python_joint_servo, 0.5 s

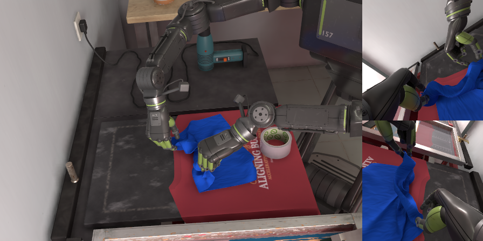R joints 76 44 -85 63 99 -66 -8, 560 -271 40, -40 7 -91, 82 47 -33, 11, tips 15 29 124, 15 66 125, 6 44 74, -10 41 66, -21 39 60. L joints 79 10 -93 74 -141 43 -125, 614 -97 88, 23 -14 -96, -82 50 -27, 0, tips 16 -33 124, 18 -51 126, 7 -45 63, -10 -43 56, -22 -42 51. Torso joints 397. Camera 1164 428 946, -50 -55 -66, -68 72 -8
right.servo_j([1.323, 0.759, -1.476, 1.100, 1.732, -1.146, -0.142])
right.gripper.move(0.011)
right.move_thumb(0.015, 0.029, 0.124)
right.move_index(0.015, 0.066, 0.125)
right.move_middle(0.006, 0.044, 0.074)
right.move_ring(-0.010, 0.041, 0.066)
right.move_little(-0.021, 0.039, 0.060)
left.servo_j([1.371, 0.169, -1.623, 1.296, -2.464, 0.745, -2.181])
left.gripper.move(0.000)
left.move_thumb(0.016, -0.033, 0.124)
left.move_index(0.018, -0.051, 0.126)
left.move_middle(0.007, -0.045, 0.063)
left.move_ring(-0.010, -0.043, 0.056)
left.move_little(-0.022, -0.042, 0.051)
torso.move(0.397)

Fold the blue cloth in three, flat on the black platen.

right.servo_j([1.324, 0.781, -1.514, 1.150, 1.739, -1.109, -0.115])
right.gripper.move(0.006)
right.move_thumb(0.015, 0.032, 0.124)
right.move_index(0.016, 0.063, 0.126)
right.move_middle(0.006, 0.043, 0.074)
right.move_ring(-0.010, 0.040, 0.066)
left.servo_j([1.372, 0.169, -1.623, 1.296, -2.463, 0.745, -2.181])
left.move_thumb(0.016, -0.049, 0.119)
left.move_index(0.020, -0.034, 0.119)
left.move_middle(0.007, -0.045, 0.062)
left.move_little(-0.021, -0.042, 0.050)
